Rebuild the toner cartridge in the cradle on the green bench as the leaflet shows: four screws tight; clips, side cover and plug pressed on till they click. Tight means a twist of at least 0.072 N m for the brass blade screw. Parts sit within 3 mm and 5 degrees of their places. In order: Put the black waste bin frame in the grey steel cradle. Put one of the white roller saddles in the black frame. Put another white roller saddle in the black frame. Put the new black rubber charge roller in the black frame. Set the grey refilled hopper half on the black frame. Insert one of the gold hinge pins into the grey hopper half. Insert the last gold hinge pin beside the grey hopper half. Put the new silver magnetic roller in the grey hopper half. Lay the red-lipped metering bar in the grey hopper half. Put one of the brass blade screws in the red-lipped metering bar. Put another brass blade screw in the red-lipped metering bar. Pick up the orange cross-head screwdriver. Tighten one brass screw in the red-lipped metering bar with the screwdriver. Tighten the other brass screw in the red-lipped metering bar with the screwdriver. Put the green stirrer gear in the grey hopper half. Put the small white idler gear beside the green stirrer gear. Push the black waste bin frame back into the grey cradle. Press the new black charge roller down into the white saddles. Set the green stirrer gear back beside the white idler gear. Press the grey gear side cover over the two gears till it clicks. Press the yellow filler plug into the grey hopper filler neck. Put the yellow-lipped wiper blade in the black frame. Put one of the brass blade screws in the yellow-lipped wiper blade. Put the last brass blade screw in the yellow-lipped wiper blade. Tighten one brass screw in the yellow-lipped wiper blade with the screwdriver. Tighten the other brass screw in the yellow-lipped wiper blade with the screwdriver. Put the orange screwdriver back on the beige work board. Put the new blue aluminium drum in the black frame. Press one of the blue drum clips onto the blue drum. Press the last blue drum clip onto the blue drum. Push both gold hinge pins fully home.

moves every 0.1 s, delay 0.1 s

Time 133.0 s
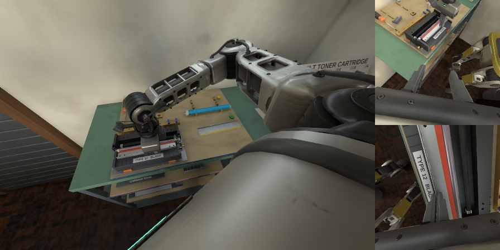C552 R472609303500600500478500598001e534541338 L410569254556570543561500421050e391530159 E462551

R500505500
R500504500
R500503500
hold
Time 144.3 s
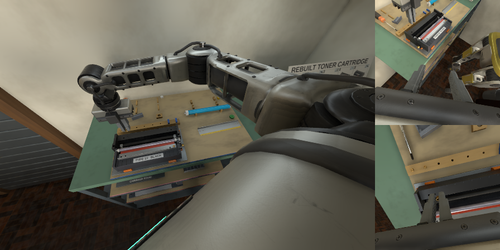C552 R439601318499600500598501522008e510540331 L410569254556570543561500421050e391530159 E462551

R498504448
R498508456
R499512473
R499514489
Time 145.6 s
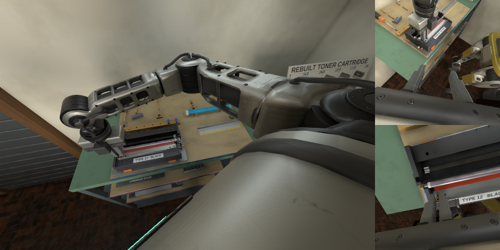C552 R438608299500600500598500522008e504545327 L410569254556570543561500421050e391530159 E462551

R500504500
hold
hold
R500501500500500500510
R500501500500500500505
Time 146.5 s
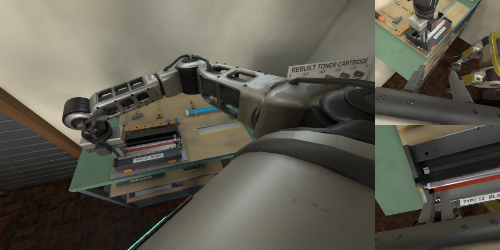C552 R438609299499600500598501522013e504545327 L410569254556570543561500421050e391530159 E462551

R500499500505500501500
R500499500511500502500
R500499499515500503500
R500498499516500503500
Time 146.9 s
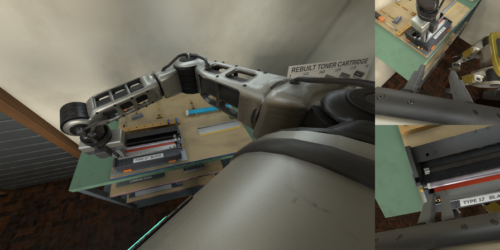C552 R438609299497599514598500522013e502544326 L410569254556570543561500421050e391530159 E462551

R500498500517500504500
R500499500517500504500
R500500500514500503500
R500500499511500502500
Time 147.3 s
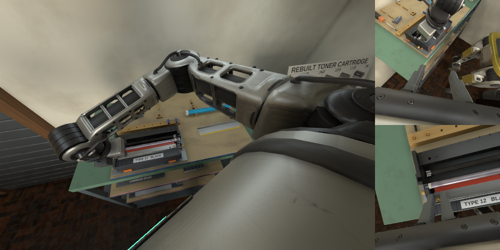C552 R438608299492593536598500522013e498541323 L410569254556570543561500421050e391530159 E462551

R500500499507500501500
hold
R500500500500500500500
R500500500499500500487
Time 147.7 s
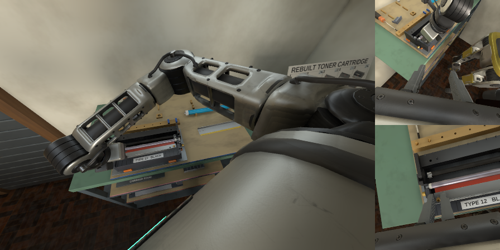C552 R438608299491590542598500522013e496541322 L410569254556570543561500421050e391530159 E462551

hold
hold
hold
hold
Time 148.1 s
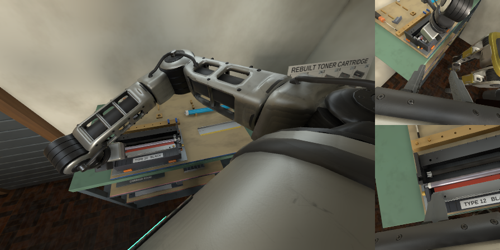C552 R438608299491591542598500522000e496541322 L410569254556570543561500421050e391530159 E462551

hold
R500497499499500500515
R500493498496500499500
R500493500489500498500
R499495503483500496500
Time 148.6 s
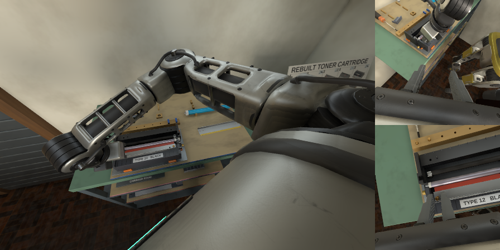C552 R438606298492592537598500522015e498540324 L410569254556570544561500421050e391530159 E462551

R499497505479500495500
R498496504478500495500
R499497503482500496500
R500498502488500498500
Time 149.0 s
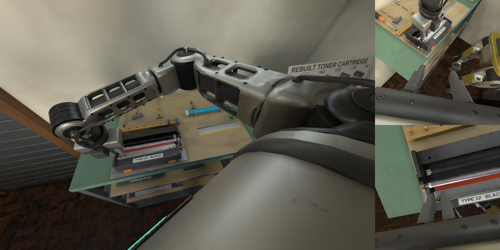C552 R437604300498600508598500522015e503542327 L410569254556570544561500421050e391530159 E462551

R500499501494500499500
hold
hold
hold
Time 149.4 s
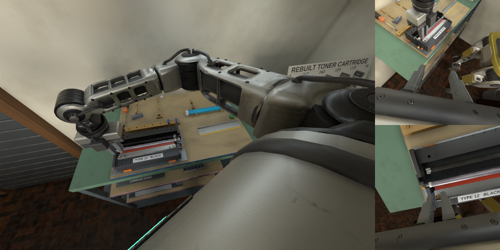C552 R437604300500600500598500522015e504543327 L410569254556570544561500421050e391530159 E462551

R499506497500500500485
R498510494
R498508495
R499503497
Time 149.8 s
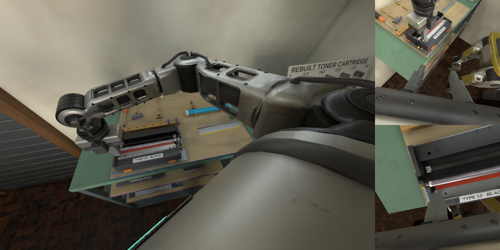C552 R437607299500600500598500522000e503544326 L410569254556570543561500421050e391530159 E462551

R500502499
R501504500
R501504501
hold
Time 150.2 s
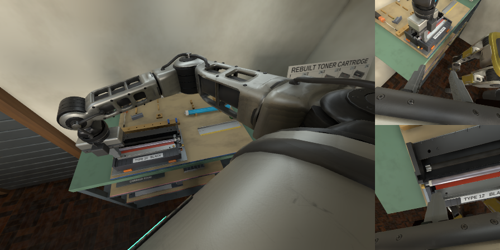C552 R437608299500600500598500522000e503545326 L410569254556570543561500421050e391530159 E462551

R501501502
R501501502
R501502502
hold
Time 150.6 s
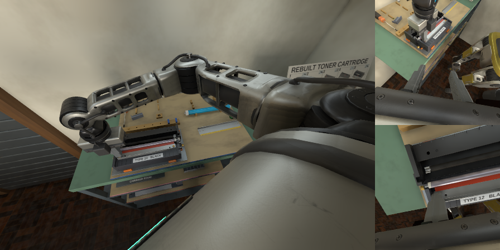C552 R437608299500600500598500522000e504545327 L410569254556570544561500421050e391530159 E462551

R501502502
hold
R501502501
hold
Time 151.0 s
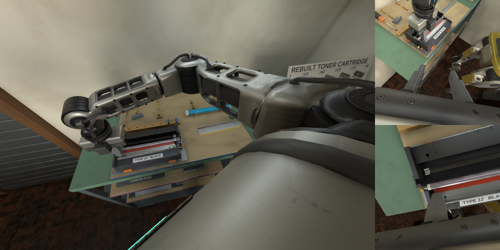C552 R438609300500600500598500522000e504545327 L410569254556570543561500421050e391530159 E462551

hold
R500496500
R500491500
R500488501
R500489501
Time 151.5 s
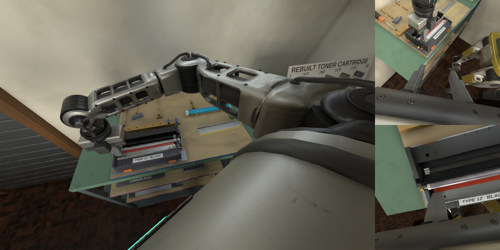C552 R438606300500600500598500522000e504543327 L410569254556570543561500421050e391530159 E462551

R500493500
R500498500
hold
hold
R500491500
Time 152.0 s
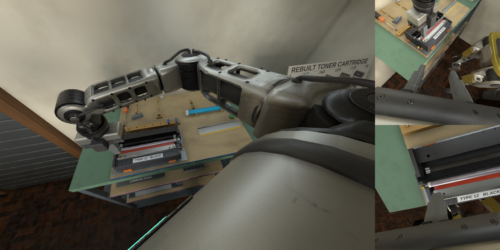C552 R438604300500600500598500522000e504543328 L410569254556570543561500421050e391530159 E462551

R500481500
R500478500
R500481500
R500488500
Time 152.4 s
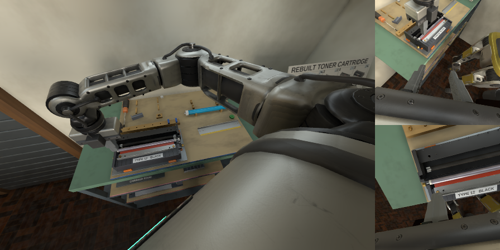C552 R438597300500600500598500522000e504539328 L410569254556570544561500421050e391530159 E462551

hold
hold
hold
R500502500 L500502500
R500508500e499508500 L500508500e499507501
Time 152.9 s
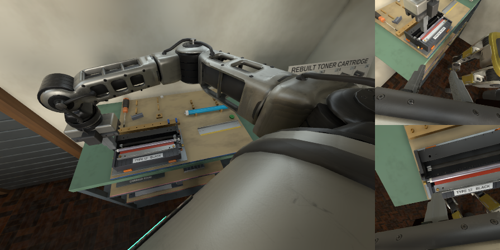C552 R438595300500600500598500522000e504538328 L410569254556570544561500421050e391530159 E462551

R500517500e499516500 L500516500e499516501
R500524500e499523500 L500523500e500522501
R499526500e500525499 L500527500e500523501
R500525500e500524499 L500525500e500522501
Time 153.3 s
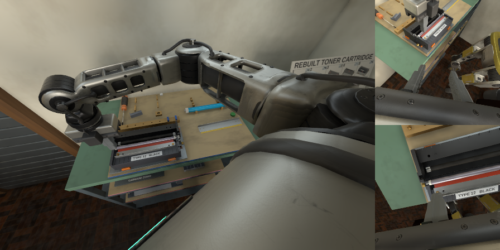C552 R438596300500600500598500522000e504540328 L410570254556571543561500421050e391531159 E462551

R500522500e500521500 L500522500e500521501
R500521501e500520500 L500521500e500521501
R500523500e500521500 L500520500e500521501
R500529500e500524499 L498519501e500521501
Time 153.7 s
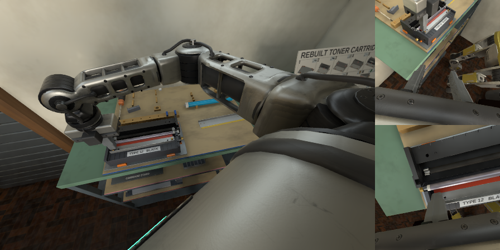C552 R437593301499600500598501522000e504538329 L409571254556571544561501421050e390531160 E462551

R500532500e500525499 L498513501e500519501
hold
R498502502500500500510e500498500 L497498502e500496500
R497502502500500500505
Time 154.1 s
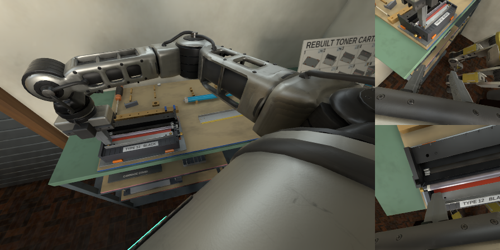C552 R437587301498600500598501522000e503534329 L409569254556571544561501421050e390530159 E462551

R497503501
R501502498500500500500
R500503499
hold
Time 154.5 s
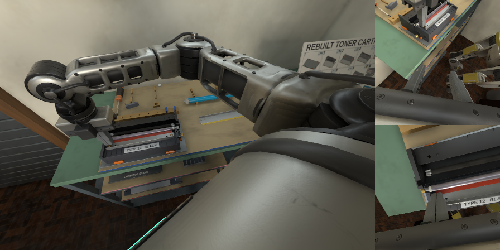C552 R437589301499600500598501522000e504535329 L410570254556570543561500421050e391530159 E462551

hold
R498497508500500500540
R496490519501500501540
R492482535502501503533
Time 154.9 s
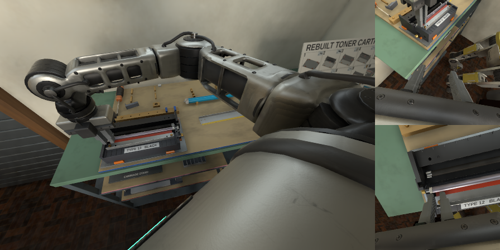C552 R436587304498600501597502522039e505534329 L410570254556570543561500421050e391530159 E462551

R489479547504501505500
R486482558506501508500
R484487563509501511500
R483493566511501514500
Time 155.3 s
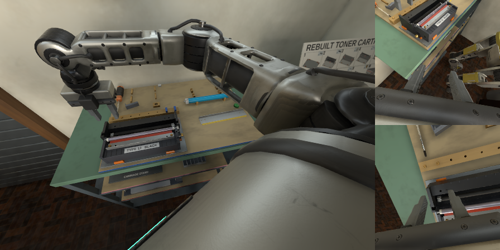C552 R430580327487599509597511521044e509530331 L410570254556570544561500421050e391530159 E462551

R482498567512501515500
R483505566511501514500
R484511564510501513500
R486517558508501510500
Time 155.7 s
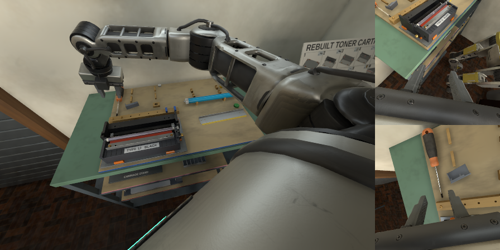C552 R423581356468592524594526523044e512532333 L410570254556570544561500421050e391530159 E462551

R488521550506501506500
R490520536503500503500
R494515523501500502500
R497508510
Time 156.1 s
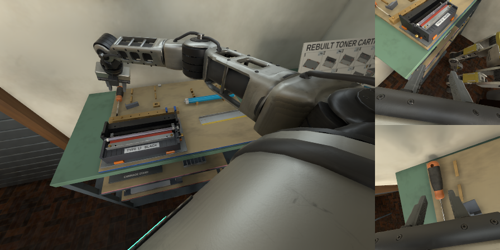C552 R420589372464589529592531523044e507537330 L410570254556571543561500421050e391530159 E462551

R498503502501500501500
R499501500
R500501500
hold
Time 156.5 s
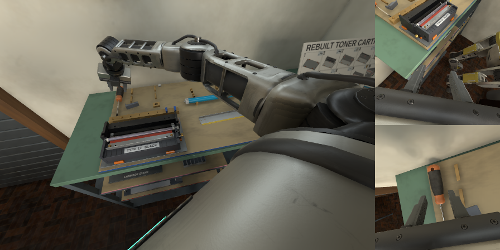C552 R419590373463588529592531524044e506537330 L410570254556570543561500421050e391530159 E462551

hold
R496508500500501500495
R492515501
R491518501
R492515501500501500500
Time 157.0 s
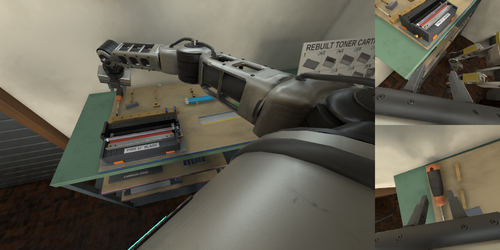C552 R417594373463588530592531523039e502540327 L410570254556570543561500421050e391530159 E462551

R496509501
R498503500
hold
R500500500
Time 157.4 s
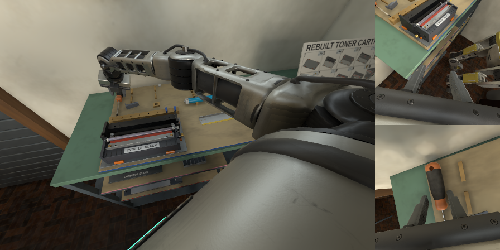C552 R415597373463588530593531522039e500541325 L410570254556570543561500421050e391530159 E462551

hold
R500503500
R499505500
R498506500
R498505501
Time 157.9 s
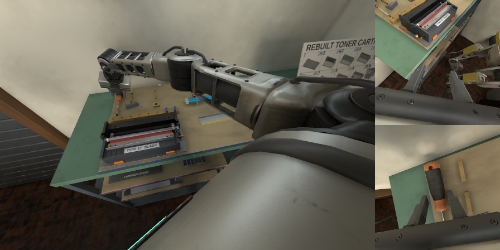C552 R415599373463588530593531522039e499542324 L410570254556570543561500421050e391530159 E462551

R499506501
hold
hold
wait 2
R500501500500500500461
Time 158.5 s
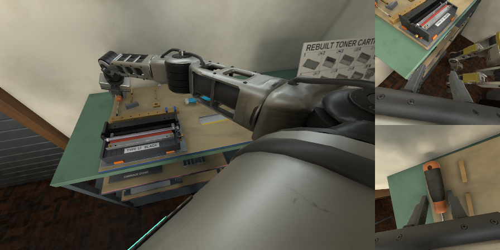C552 R415600374463588530593531522039e498542323 L410570254556570544561500421050e391530159 E462551

hold
hold
hold
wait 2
R499491500 L504495506
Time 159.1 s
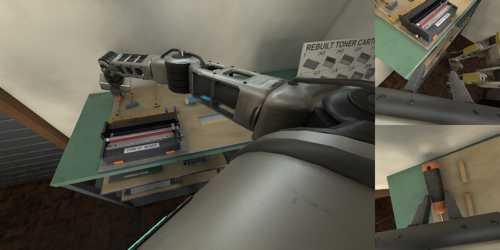C552 R415600374464588530593531522029e498542323 L410570254556570544561500421050e391530159 E462551

R500483498498502501500 L508489514
R503479494492509503500 L514481523
R507482489485518506500 L519475530
R509486484480524508500 L523470536
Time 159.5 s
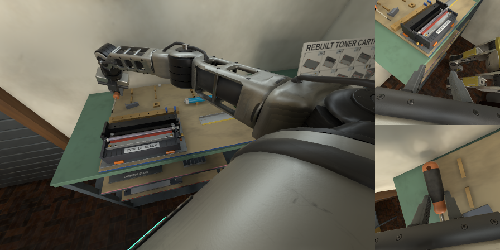C552 R416593371463590525593537505029e501539326 L415563263556571543561500421050e387532167 E462551

R511488482477528509500 L525467539
R511488481476529509500 L525466540
R510487481476529509500 L525467540e490490552
R509488481475529508500 L525467541
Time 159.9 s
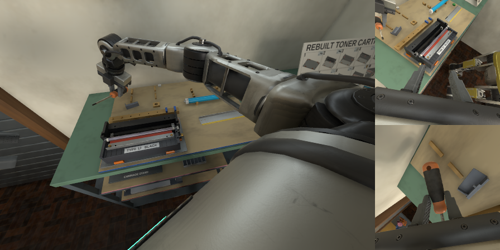C552 R420588363458590511579542455029e511539332 L426549280556571543561500421050e381530188 E462551

R510488481475530506500 L525467540
R511488481475530504500 L523470537
R511487481474529502500 L520473532
R510487480473528501500 L515480523
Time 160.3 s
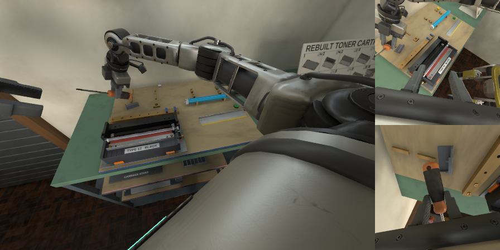C552 R425583355454589496547521414029e519541335 L436536296556571543561500421050e381524209 E462551

R510487480473528500500 L510487515
R510487481473528499500 L504494507
R510487481472528497500 L501498503
R510487481472527496500 L500500500500500500500
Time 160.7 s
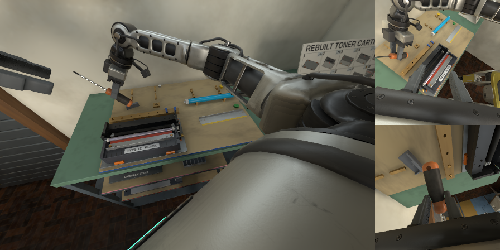C552 R429577347450585481507482402029e525542336 L438532300556571543561500421050e383522214 E462551

R511487481472527494500
R511487481472526493500
R510486481472525492500
R511487481472525490500
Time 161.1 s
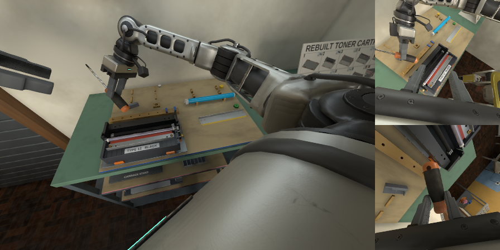C552 R434572339448579467468446422029e530543337 L438533300556571543561500421050e383522214 E462551

R511487481471525489500
R511487481471524488500
R511486481471522486500
R511486482472521485500
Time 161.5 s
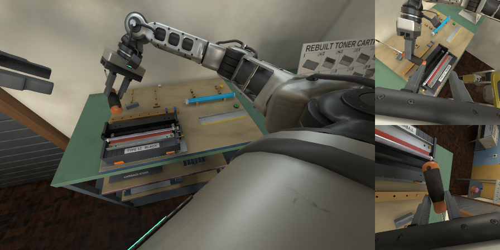C552 R439566330448571453436431467029e535544338 L438533300556571543561500421050e383522214 E462551

R511486481472521484500
R511486481471521483500
R511486482471520482500
R511486482472518480500
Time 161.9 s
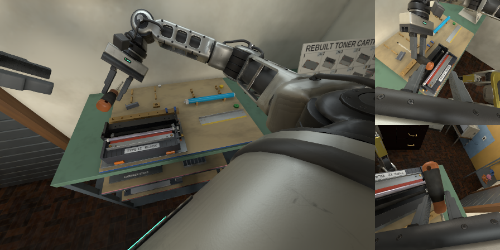C552 R443560323448562441418446517029e540544338 L438533300556571543561500421050e383522214 E462551

R511486481472516478500
R512486482472516478500
R512486482473515478500
R510487484475514480500
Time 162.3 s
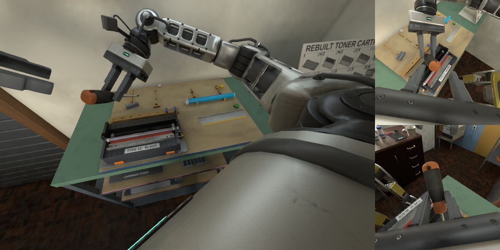C552 R448554315451551430415488551029e544543338 L438533300556571543561500421050e383522214 E462551

R508488486477512482500
R506491489483509486500
R504494493489506491500
R502497497495503496500
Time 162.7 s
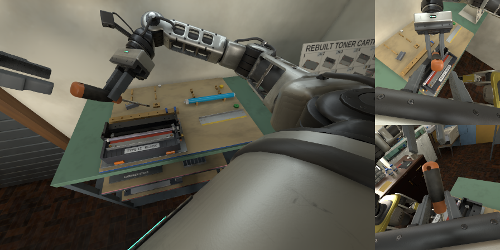C552 R451550310450543425424520562029e548542338 L438533300556571543561500421050e383522214 E462551

R501499499498501499500
hold
hold
L505507504
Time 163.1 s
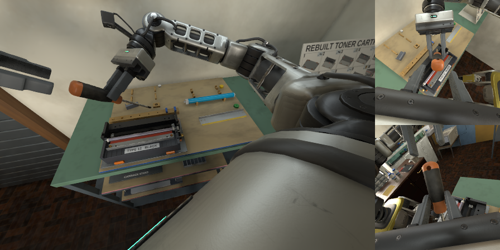C552 R451550310450542424425522562029e548542338 L438533300556571543561500421050e383522214 E462551

L510514508
L514518511
L514518511
L514518510
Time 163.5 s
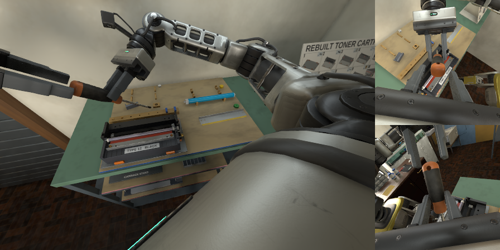C552 R451550310450542424425522562029e548542338 L443539304556571543561500421050e383524218 E462551

L514518510
L513515509
L510513508e503500508
L505507505
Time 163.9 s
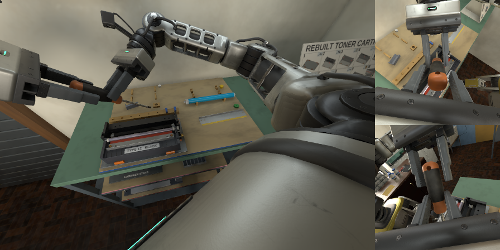C552 R451549310450542424425522562029e548542338 L449546308556571543561500421050e385525222 E462551

L502502501
hold
L500500500
hold
